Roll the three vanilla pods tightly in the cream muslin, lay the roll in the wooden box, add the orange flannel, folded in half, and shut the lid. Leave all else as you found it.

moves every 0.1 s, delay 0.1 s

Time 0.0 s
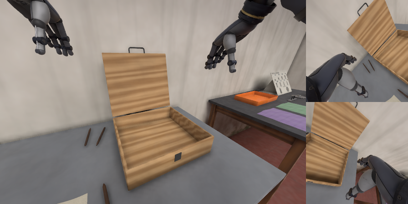C522 R559508351500600500483500599096t515488623i521606624m504606625r487607622l472604602e607514288 L436496333500600500517500402096t515512623i521394624m504394625r487393622l472396602e407497255 E491522

hold
E508510
E529535
E555566
E574590
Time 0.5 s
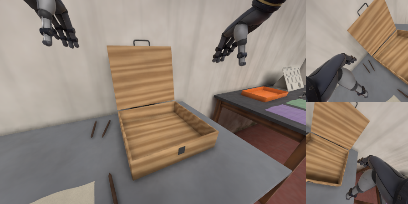C527 R567507348500600500490500599096t515488623i521606624m504606625r487607622l472604602e610512281 L443494337500600500511500401096t515512623i521394624m504394625r487393622l472396602e409496262 E494527

E579596
E566581
E541550
hold
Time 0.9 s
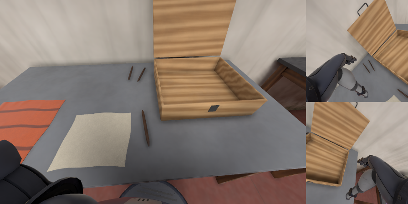C547 R599499327500600500519500598096t515488623i521606624m504606625r487607622l472604602e621505250 L477487353500600500482500402096t515512623i521394624m504394625r487393622l472396602e422488290 E511547

hold
hold
hold
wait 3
R500497500 L500497500
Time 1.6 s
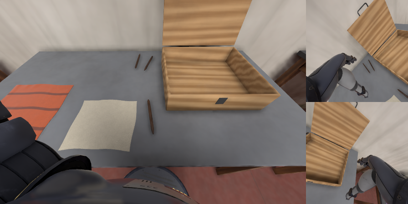C552 R605498321500600500525500597096t515488623i521606624m504606625r487607622l472604602e622504243 L486485355500600500475500403096t515512623i521394624m504394625r487393622l472396602e427487297 E515552

R500492500e500492500 L500492500e500492500
R500487500e501487499 L500487500e498486500
R500484499e501483499 L499483499e498483500
R500480499e500481500 L499480499e501481500
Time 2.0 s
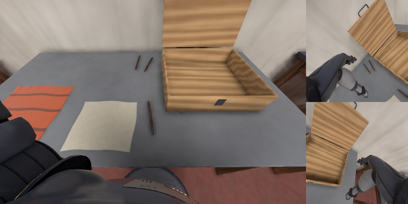C552 R605498321500600500525500597096t515488623i521606624m504606625r487607622l472604602e622502243 L486485355500600500475500403096t515512623i521394624m504394625r487393622l472396602e427486297 E515552

R500475500e498478502 L500476500e503479500
R499475500e498477502 L501475500e504478500
R500477500e499478500 L500477500e502478500
R500479500e500479500 L500479500e500479500
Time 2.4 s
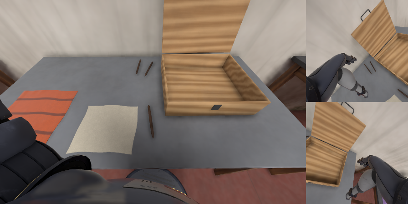C552 R605496321500600500525500597096t515488623i521606624m504606625r487607622l472604602e621503244 L486484355500600500475500403096t515512623i521394624m504394625r487393622l472396602e428486297 E515552

R500480500e500480500 L500480500e499479500
R500480500e500480500 L500480500e500480500
R500481500e500480499 L499480500e499480500
R500480499e500480500 L500480500e500480500
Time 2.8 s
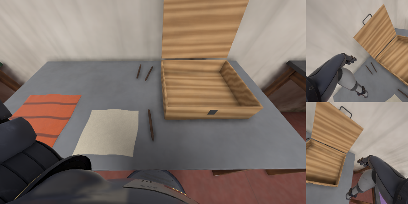C552 R605496321500600500525500597096t515488623i521606624m504606625r487607622l472604602e621503244 L486484355500600500475500403096t515512623i521394624m504394625r487393622l472396602e428486297 E515552

R500480499e500481500 L500480500e499480500
R500480500e500480500 L500480500e500480500
R500481500e500480500 L500481500e499480500
R500480500e500480500 L500480500e500480500
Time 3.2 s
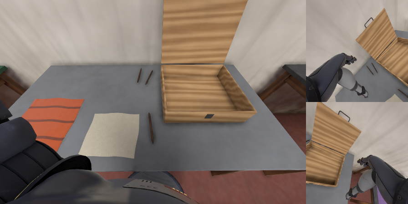C552 R605496321500600500525500597096t515488623i521606624m504606625r487607622l472604602e621503244 L486484355500600500475500403096t515512623i521394624m504394625r487393622l472396602e428486297 E515552

R500479500e500480500 L499479500e500480500
R500479500e500479500 L500479499e500480500
R500480500e500480500 L500480500e499480500
R500481500e501480500 L500481500e499480500
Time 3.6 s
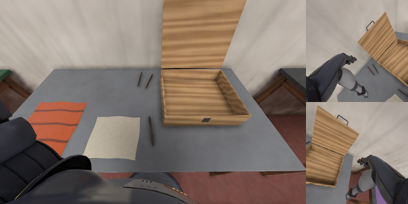C552 R605496321500600500525500597096t515488623i521606624m504606625r487607622l472604602e621503243 L486484355500600500475500403096t515512623i521394624m504394625r487393622l472396602e428486297 E515552

R500481500e501480500 L500481500e499480500
R500479500e500479500 L500479500e500480500
R499479499e500479500 L500479500e500480500
R499479499e500480500 L500480499e500480500
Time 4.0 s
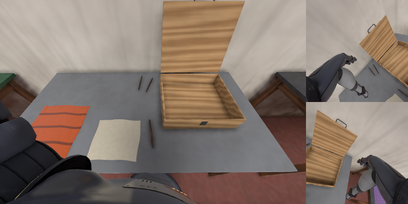C552 R605496321500600500525500597096t515488623i521606624m504606625r487607622l472604602e621503243 L486484355500600500475500403096t515512623i521394624m504394625r487393622l472396602e428486297 E515552

R500481500e501481500 L500482500e499481500
R500485500e503483498 L500485500e496482500
R500491500e503488498 L500490500e495486500
R500495500e501494499 L499495500e498493500
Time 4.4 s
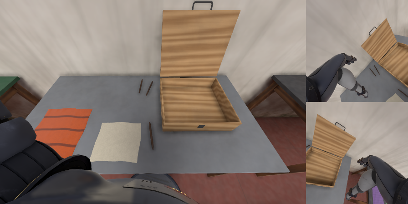C552 R605497321500600500525500597096t515488623i521606624m504606625r487607622l472604602e622503243 L486485355500600500475500403096t515512623i521394624m504394625r487393622l472396602e427487297 E515552

hold
L500499500
hold
hold
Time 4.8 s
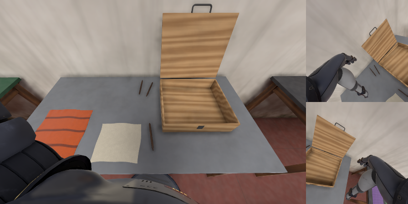C552 R605498321500600500525500597096t515488623i521606624m504606625r487607622l472604602e622504243 L485486355500600500475500403096t515512623i521394624m504394625r487393622l472396602e426487297 E515552

hold
Lm500502500
R500500500 Li498500500m500519499r500511501l500502501
Li496500500m500544485r500542494l502524507
Li495500500m501556462r502564467l506554496
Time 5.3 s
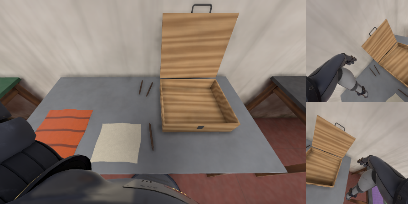C552 R605498321500600500525500597096t515488623i521606624m504606625r487607622l472604602e622504243 L486485355500600500475500403096t515512623i520394624m504405625r488399622l472397603e427487297 E515552

Lm502543456r503553448l507562468
Li498500500m502519467r502525453l504540454
Lr501504475l502513464
Lm501502493
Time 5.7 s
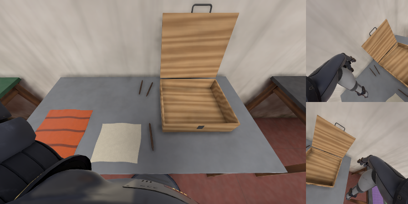C552 R605498321500600500525500597096t515488623i521606624m504606625r487607622l472604602e622504243 L486485355500600500475500403071t515512623i516396624m506456580r490460571l478462570e427487297 E515552

Lm500500496r500500498
R499500500 Lm500500497r500500498l501500498
R498501501500500501500
R495503504501499503500 Ll500500498
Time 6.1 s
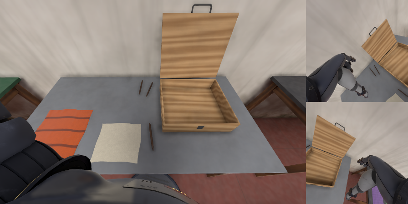C552 R605498321500600500525500597096t515488623i521606624m504606625r487607622l472604602e622504243 L486485355500600500475500403072t515512623i516395624m506456575r490460567l479461563e427487297 E515552

R492505506501498505500 Ll500500498
R489507508501498507500
R485509510501498509500
R482510510502497511500 Ll500500499
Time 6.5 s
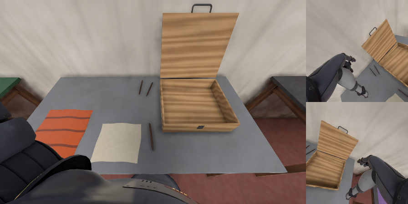C552 R600501324491600501523501597096t515488623i521606624m504606625r487607622l472604602e623505244 L486485355500600500475500403072t515512623i516395624m506456575r490460566l479461560e427487297 E515552

R479510511502496513500e506513508
R476511511501497515500e506515510
R473512510501497518500e507517509
R471511509500497521500e508519508
